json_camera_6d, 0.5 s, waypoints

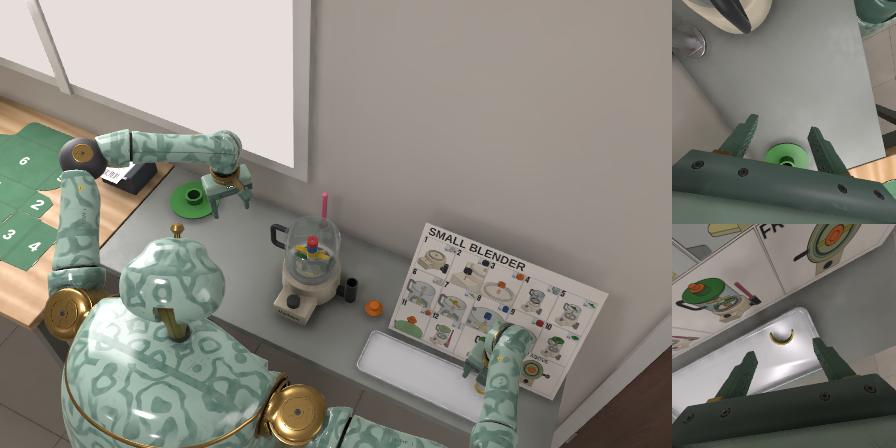R 338 369 1349, -4 62 78, 77 52 -37, 77. L -266 -40 1486, -5 62 78, -90 31 -30, 70. Base. Camera 1318, 5 -62 -78
{"right": {"position": [0.338, 0.369, 1.349], "rotation": [0.638, -0.587, 0.499, 0.769, 0.522, -0.369], "gripper": 0.077}, "left": {"position": [-0.266, -0.040, 1.486], "rotation": [0.431, 0.722, -0.541, -0.901, 0.312, -0.302], "gripper": 0.070}, "base": [0.000, 0.000, 0.000]}

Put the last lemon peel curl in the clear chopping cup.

{"right": {"position": [0.345, 0.375, 1.372], "rotation": [0.637, -0.586, 0.501, 0.770, 0.521, -0.369], "gripper": 0.068}, "left": {"position": [-0.266, -0.040, 1.486], "rotation": [0.431, 0.722, -0.542, -0.901, 0.312, -0.302], "gripper": 0.070}, "base": [0.000, 0.000, 0.000]}
